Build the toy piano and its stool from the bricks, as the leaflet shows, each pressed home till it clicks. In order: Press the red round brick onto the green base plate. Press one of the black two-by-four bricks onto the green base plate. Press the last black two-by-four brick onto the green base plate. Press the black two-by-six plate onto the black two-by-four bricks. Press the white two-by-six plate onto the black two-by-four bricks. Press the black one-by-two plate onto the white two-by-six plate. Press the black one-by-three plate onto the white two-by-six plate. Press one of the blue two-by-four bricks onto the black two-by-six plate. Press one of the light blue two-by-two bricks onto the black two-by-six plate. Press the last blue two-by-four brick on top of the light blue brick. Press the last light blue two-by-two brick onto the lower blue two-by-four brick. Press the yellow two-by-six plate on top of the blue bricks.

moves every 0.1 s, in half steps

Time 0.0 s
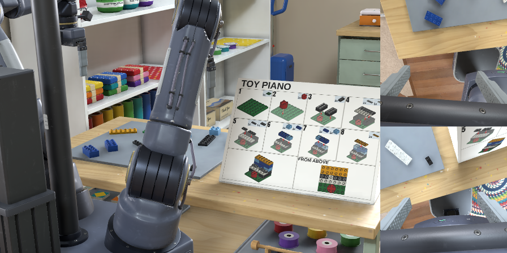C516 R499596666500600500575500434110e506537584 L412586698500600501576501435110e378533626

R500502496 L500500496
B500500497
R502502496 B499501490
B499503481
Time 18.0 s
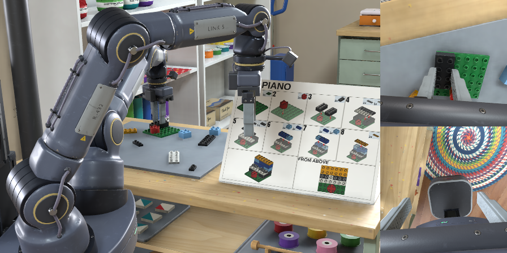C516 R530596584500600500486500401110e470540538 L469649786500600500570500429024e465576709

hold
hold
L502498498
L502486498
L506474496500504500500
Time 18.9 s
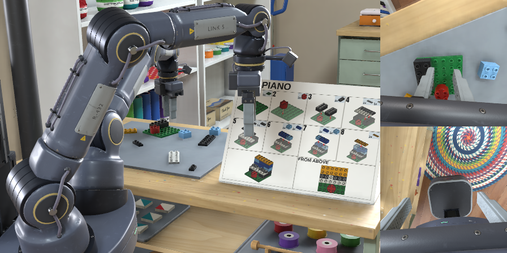C516 R530597584500600500486500401110e470540538 L482643781501600500555499416030e470571705

L618488449500548500500
L616492449500550500500
L618498449500550500500
L620502449500550500500
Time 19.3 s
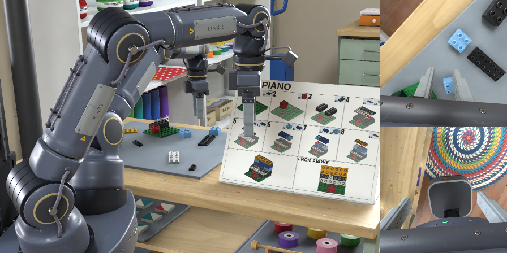C516 R530596584500600500486500401110e470540538 L507641770500600500521500402030e479570699

L618506449500548500500
L618506451500548500500
L606510457500546500500
L590512464500540500500
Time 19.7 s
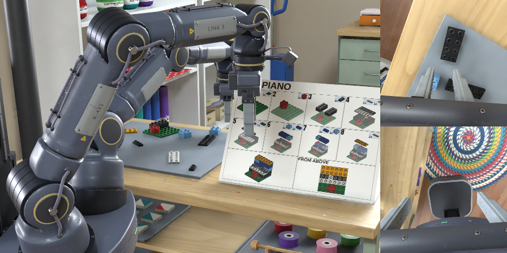C516 R530597584500600500486500401110e470540538 L531642760500600500486500401030e489576696

L555516480500522500500
L528520491500508498500
L510514498
hold
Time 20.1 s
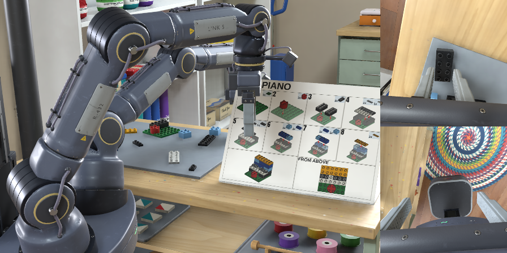C516 R530596585500600500486500401110e470540538 L538646757500600500476500403030e492580696

hold
hold
L504516502
L506528502500500502500
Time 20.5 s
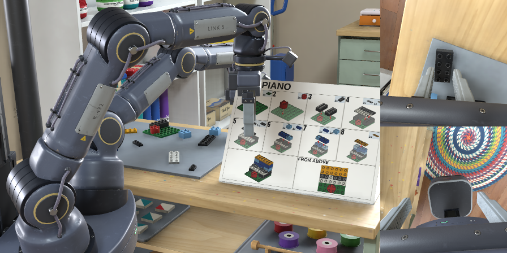C516 R530596584500600500486500401110e470540538 L538646757501600500476500403030e492580696

L506530500
L504522500
L502512502
hold
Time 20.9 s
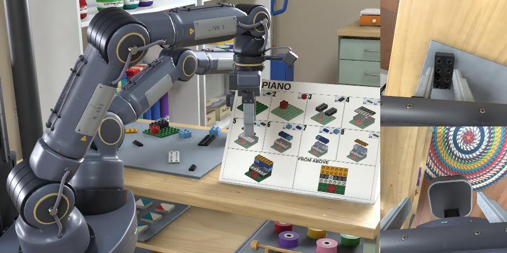C516 R530597584500600500486500401110e470540538 L538651756500600500476500403030e493582696

hold
L504502500500500500470
hold
hold
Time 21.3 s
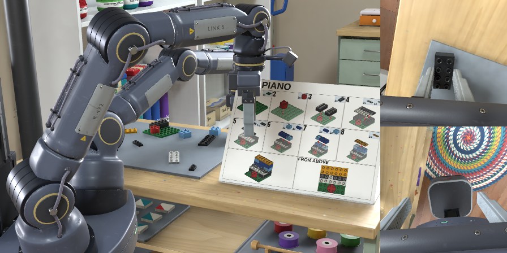C516 R530597584500600500486500401110e470540538 L538651757500600500476500403031e493582696

hold
hold
hold
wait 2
L504474500
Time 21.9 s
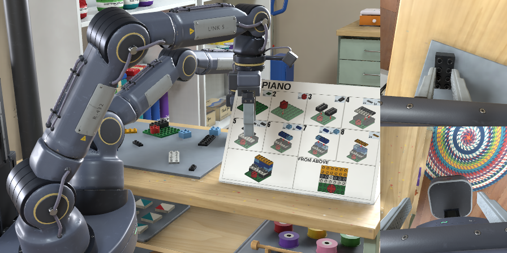C516 R530597584500600500486500401110e470540538 L538651757500600500476500403024e493582696

L498450502500496500500
L467448513502482500500
L431466523500464500500
L404476532500452500500
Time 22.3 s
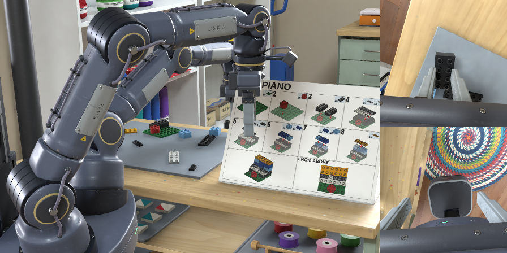C516 R530597584500600500486500401110e470540538 L531642759500600500489500401024e489575696

L386480537500442502500
L382484537500440502500
L380490537500438500500
L382498537500440500500
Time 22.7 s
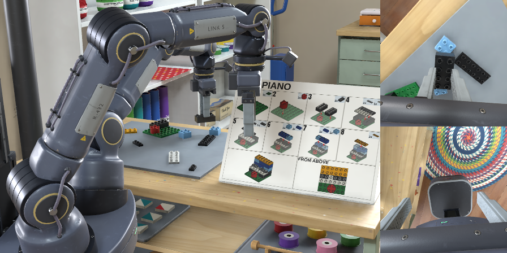C516 R530597584500600500486500401110e470540538 L506638767500600500532500405024e478565697

L386502535500442500500
L394506533500444502500
L415508526500452502500
L445514516500470502500
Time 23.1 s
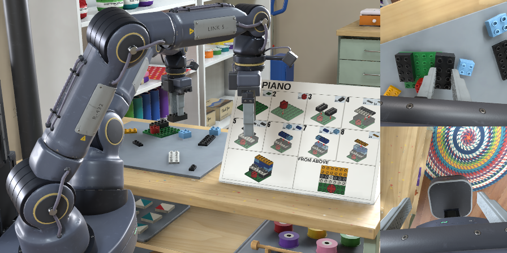C516 R530596584500600500486500401110e470540538 L484639774500600500566500425024e470563699

L476518507
L494514502
L500508498
L502504498
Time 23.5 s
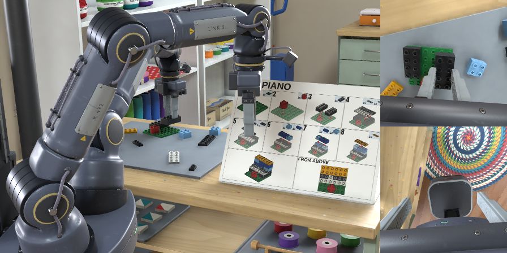C516 R530597584500600500486500401110e471540538 L481642775499600500570500428024e470564700

hold
hold
hold
L502522496
L502540494500498498500
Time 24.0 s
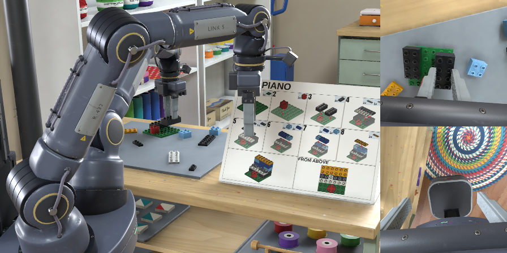C516 R530597584500600500486500401110e470540538 L481643775499600500570500428024e470565701

L502536496
L502518498
L502508498
L502508498
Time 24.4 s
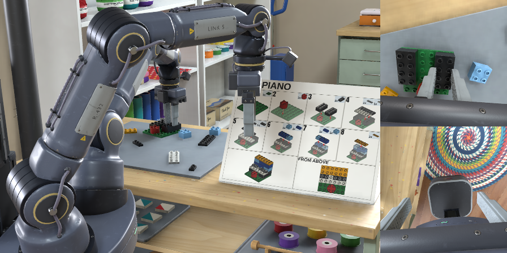C516 R530597584500600500486500401110e470540538 L481648775500600500570500429024e470566701

L502514498
L502520498
L502526498
L502532498
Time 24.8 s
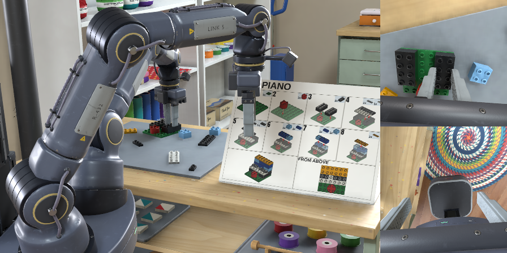C516 R530597584500600500486500401110e471540539 L481649775501600500570500429024e470566702

hold
hold
hold
L502514498
L502504498500500502514
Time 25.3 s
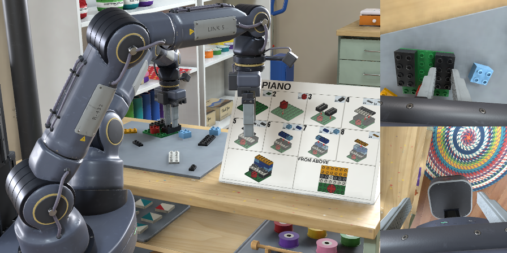C516 R530597584500600500486500401110e471540539 L481649775501600500570500429024e470566702

L502502498500500502506
hold
hold
L502502498500500500500
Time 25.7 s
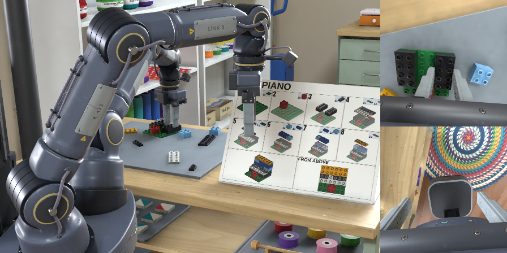C516 R530596585500600500486500401110e471540539 L481649775500600500570500429030e470566701

hold
L502498498
L502486498
L506472494
L527474475500490500500
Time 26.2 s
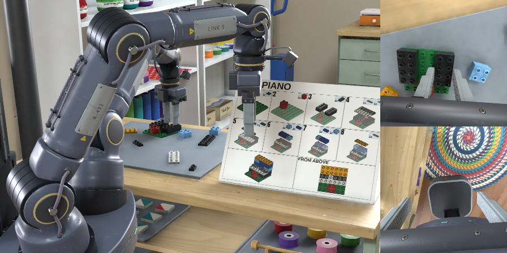C516 R530596584500600500486500401110e470540538 L481647775500600500570500429030e470565701

L550484454500478500500
L567492439500470500500e518464459
L575496431500468500500e520464457
L579502428500466502500
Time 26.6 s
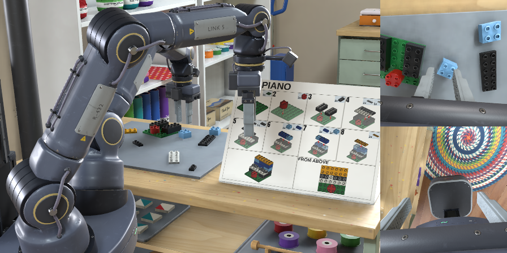C516 R530597584500600500486500401110e470540538 L492644765501600500581500441030e475558692

L577508427500466502500
L569516437498468500500
L558518449498472500500
L536522468500484500500
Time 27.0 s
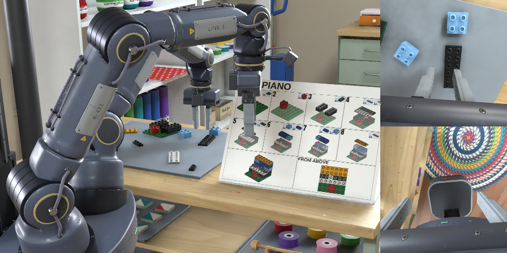C516 R530597584500600500486500401110e470540539 L508646750500600500593500464030e481556685

L521522481
L506514492
L504506496
hold
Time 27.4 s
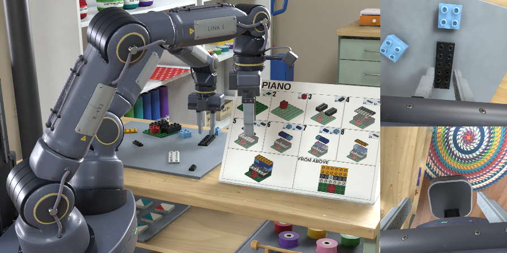C516 R530596584500600500486500401110e470540539 L510649747500600500594500467030e482556685

hold
L502514500500498500500
L502526502
L502530500
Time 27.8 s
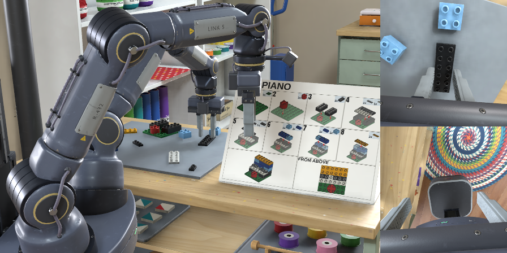C516 R530597584500600500486500401110e470540539 L510652748500600500595500468030e483557685

L502522500
L502514498
hold
L502502498500500500470
hold
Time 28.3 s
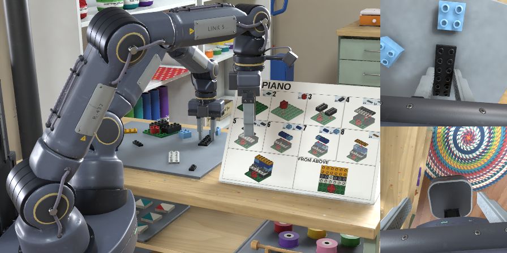C516 R530596584500600500486500401110e470540538 L510654748500600500595500467030e484558686

hold
hold
hold
hold
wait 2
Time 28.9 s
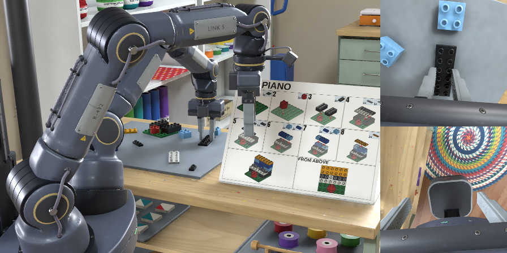C516 R530597584500600500486500401110e470540539 L510654748500600500595500467024e484558686

L502470498
L498442504500496500500
L475442529500474500500
L449464556500448500500
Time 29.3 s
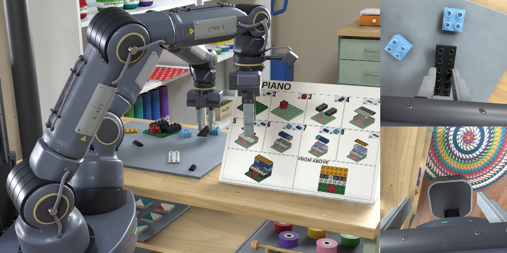C516 R530597584500600500486500401110e470540538 L508645750500600500597500474024e481556685

L428478579500430500500
L420480588500420500500
L416486592500416500500
L416494592500416500500
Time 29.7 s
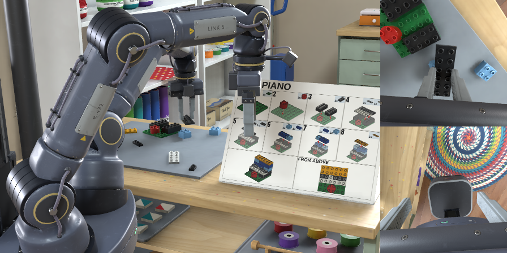C516 R530596585500600500486500401110e470540538 L494641766500600500597500522024e479563694

L424504581500422500500
L439508565500434500500
L462514542502460500500
L483518519
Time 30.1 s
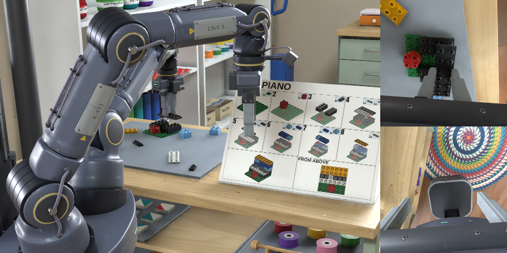C516 R530596585500600500486500401110e470540538 L478642783500600499572500570024e474574705

L498514504
L502508498500500502500
L502504498
L502502498500500500500
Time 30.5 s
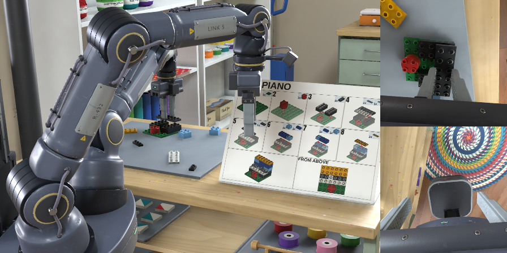C516 R530597584500600500486500401110e470540538 L478644783500600500571500570024e474575705

hold
hold
L502508498
L502514498
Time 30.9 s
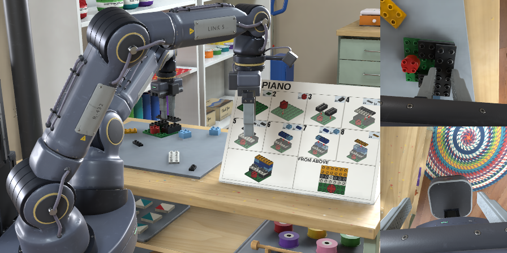C516 R530597584500600500486500401110e470540538 L478644783500600500571500570024e474575706

L502514498
L502510498
L502508496
L502510496
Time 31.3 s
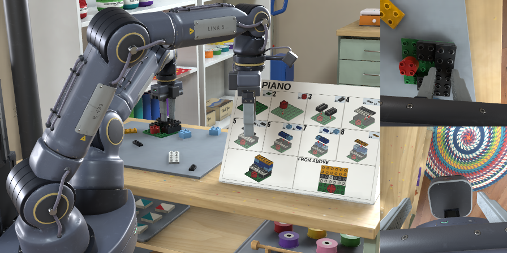C516 R530597584500600500486500401110e470540538 L478647783500600500571500570024e474576706

L502514498
L502520498
L502526498
L502532498
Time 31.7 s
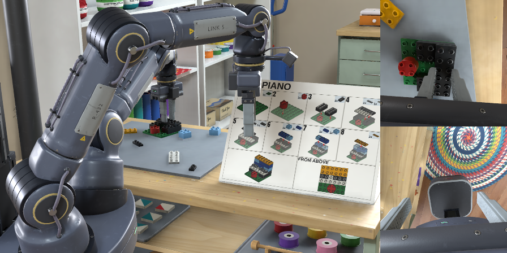C516 R530597584500600500486500401110e471540539 L478647783500600501571499570024e474576706

hold
hold
L502514498
L502504498498500500514
L502500498500500500506
